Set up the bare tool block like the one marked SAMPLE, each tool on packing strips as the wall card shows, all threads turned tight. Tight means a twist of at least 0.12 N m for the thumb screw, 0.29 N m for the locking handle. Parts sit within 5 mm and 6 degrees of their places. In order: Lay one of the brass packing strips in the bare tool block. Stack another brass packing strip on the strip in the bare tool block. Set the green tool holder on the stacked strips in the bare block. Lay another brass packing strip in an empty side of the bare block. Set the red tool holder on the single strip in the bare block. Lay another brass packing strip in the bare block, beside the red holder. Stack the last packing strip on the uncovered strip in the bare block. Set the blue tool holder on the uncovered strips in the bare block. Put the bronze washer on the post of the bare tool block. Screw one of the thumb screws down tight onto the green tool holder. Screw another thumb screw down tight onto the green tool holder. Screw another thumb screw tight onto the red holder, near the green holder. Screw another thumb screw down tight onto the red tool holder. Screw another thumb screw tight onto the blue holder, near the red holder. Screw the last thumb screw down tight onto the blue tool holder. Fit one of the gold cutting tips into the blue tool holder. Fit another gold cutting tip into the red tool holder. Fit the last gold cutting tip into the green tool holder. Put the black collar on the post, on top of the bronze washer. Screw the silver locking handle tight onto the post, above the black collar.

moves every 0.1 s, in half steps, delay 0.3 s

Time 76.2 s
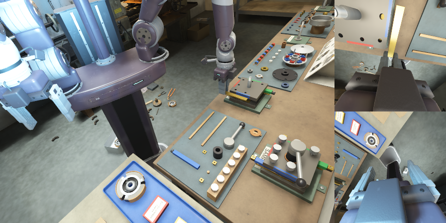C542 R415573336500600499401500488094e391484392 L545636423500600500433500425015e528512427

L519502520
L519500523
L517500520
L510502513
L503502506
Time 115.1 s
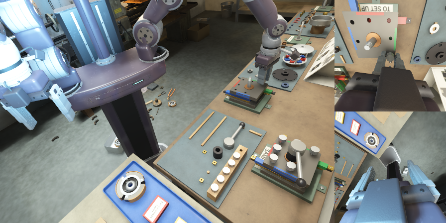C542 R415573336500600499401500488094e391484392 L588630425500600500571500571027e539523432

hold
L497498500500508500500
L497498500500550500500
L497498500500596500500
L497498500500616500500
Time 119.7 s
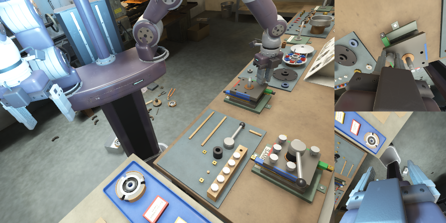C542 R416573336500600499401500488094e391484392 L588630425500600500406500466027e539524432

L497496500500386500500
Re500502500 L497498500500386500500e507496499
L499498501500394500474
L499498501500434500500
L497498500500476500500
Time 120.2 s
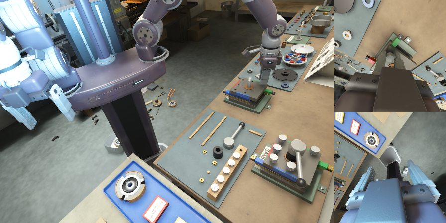C542 R415573336500600499401500488094e391484392 L588630425500600500485500401027e539523432

hold
hold
L497498500500500500500
hold
hold
L497498500500548500500
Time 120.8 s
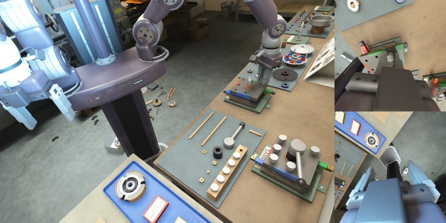C542 R415573336500600499401500488094e391484392 L588630425500600500535500406020e540523432

L497498500500596500500
L497498500500614500500
L497498500500616500500
L497498500500616500500
L497498500499616501500
L497498500499616501500
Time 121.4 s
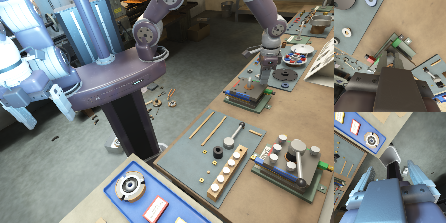C542 R416573336500600499401500488094e391484392 L588630425500600500469500405020e540523432

L497498500499616501500
L497498500499616501500
L497498500499616501500
L497498500499616501500
L497498500499616501500
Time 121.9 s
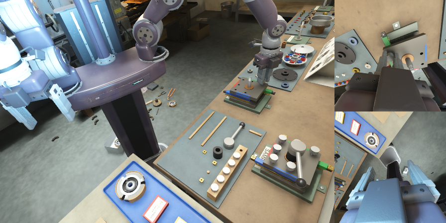C542 R415573336500600499401500488094e391484392 L588630425500600500400500493021e540523432

L497498500499616501500
L497498500499610499500
L499498501499570499500
L499498501500526500500
hold
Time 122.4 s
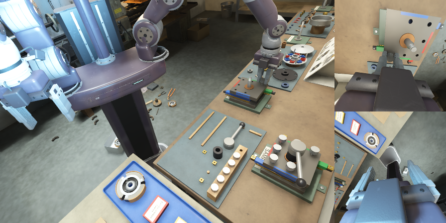C542 R415573336500600499401500488094e391484392 L588630425500600500437500577021e540523432

L499498501500502500500
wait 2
L497498500500500500510
L497498500500500500505
L497494500
L499474501
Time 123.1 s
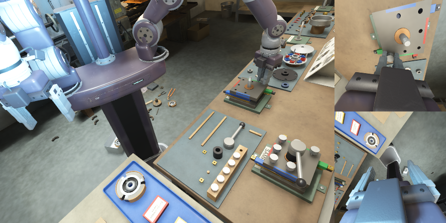C542 R415573336500600499401500488094e391484392 L588630425500600500454500589021e540523432

L496452499500498500500
L489438486500480500500
L478436468500456500500
L460448438501428499500
L445464411503406500512
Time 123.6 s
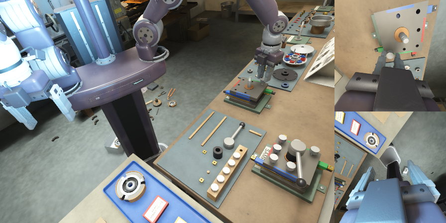C542 R416573336500600499401500488094e391484392 L588625425500600500454500589026e538520432

L437480394501398501500
L430494387500396500500
L429506385500394500500
L429516385499394501500
L429524385497396500500
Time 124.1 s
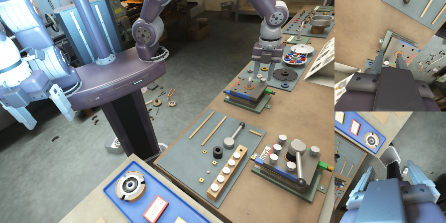C542 R415573336500600499401500488094e391484392 L577614407501600501408500539038e528510423

L427530384499396499500
L427536384500396500500
L429540385497396500500
L433542390497396500500
L437542397499396499500
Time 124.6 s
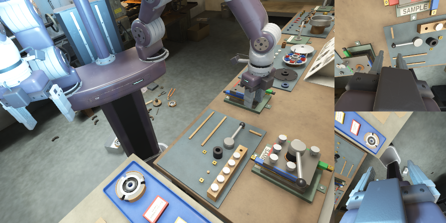C542 R415573335500600499401500488094e391484392 L559619376501600501416501446038e520512405

L447540413499396499500
L456536431497398500500
L470528454497416500500
L482522473499440499500
L492512489499468499500
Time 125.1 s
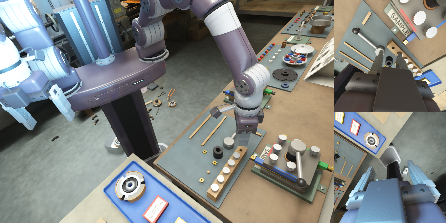C542 R415573335500600499401500488094e391484392 L542630347500600501497501400038e513524387

L497504497497490500500
hold
hold
hold
hold
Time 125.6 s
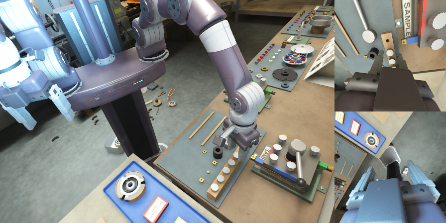C542 R415573335500600499401500488094e391484392 L538635340500600500543500410038e511529382

L500498503
hold
L500500503
hold
hold
hold
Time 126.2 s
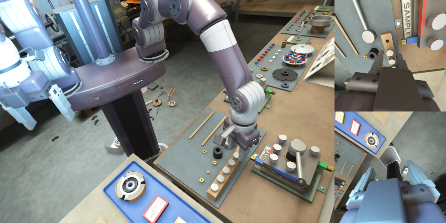C542 R415573335500600499401500488094e391484392 L538635340500600500543500410038e511529382

L499508501
L499518504
L500520503
L499518501
L499516501
L499512501
